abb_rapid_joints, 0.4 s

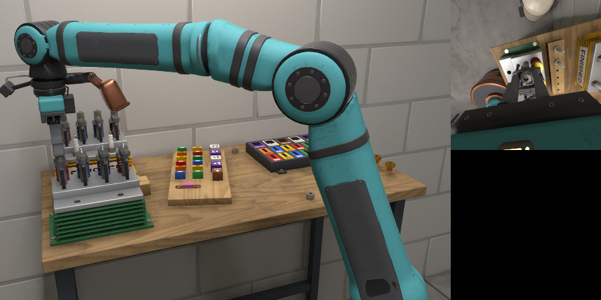R joints -39 16 75 0 89 138, 651 476 191, 0 0 -100, 99 -16 0, 28. Base. Camera -335 613 531, 82 -46 -35, -49 -87 0
MoveAbsJ [-38.9,15.8,74.8,0.1,89.3,138.1], vmax, fine, tool0;
g_MoveTo 27.8;
Set_base [0.0,0.0,0.0];

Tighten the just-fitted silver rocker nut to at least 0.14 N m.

MoveAbsJ [-38.9,15.8,73.8,0.1,90.3,137.8], vmax, fine, tool0;
g_MoveTo 28.1;
Set_base [-0.1,0.2,0.0];
